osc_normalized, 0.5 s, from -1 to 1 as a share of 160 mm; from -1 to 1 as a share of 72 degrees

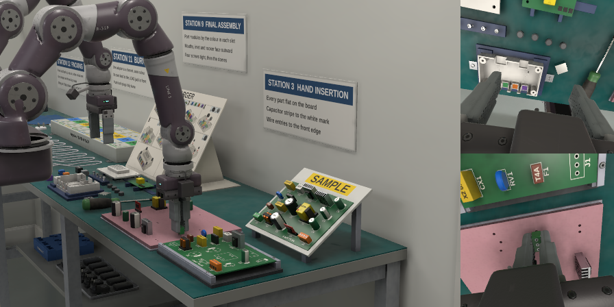R 407 -223 24, 0 0 -100, -100 0 0, 11. L 418 290 154, 0 0 -100, 0 -100 0, 94. Base. Camera -356 -1762 555, 49 84 -21, 86 -51 -1

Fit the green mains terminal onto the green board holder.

[-0.200, -0.285, 0.191, 0.000, 0.000, 0.000, 0.83, -0.001, 0.002, 0.000, 0.000, 0.000, 0.000, -1.00, 0.000, 0.000, 0.000]
